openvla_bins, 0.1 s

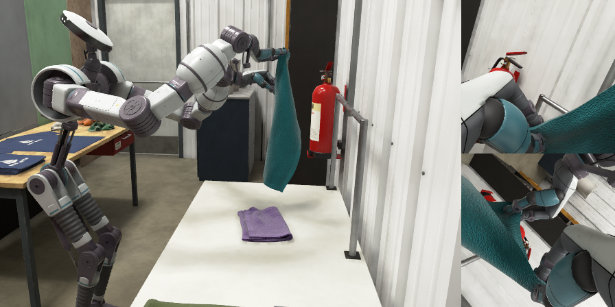R 210 -404 1664, 98 -7 20, -20 5 98, 0, tips 19 51 152, 30 63 155, 6 63 153. L 207 -282 1813, 77 59 -26, -58 46 -67, 0, tips 19 -45 154, 30 -62 155, 5 -62 153. Base. Camera 1502, 0 -97 -26

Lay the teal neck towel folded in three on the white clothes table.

128 129 128 130 123 130 0 128 128 128 128 128 128 128 128 128 129 124 131 136 135 128 0 128 128 128 128 128 128 128 128 128 128 128 128
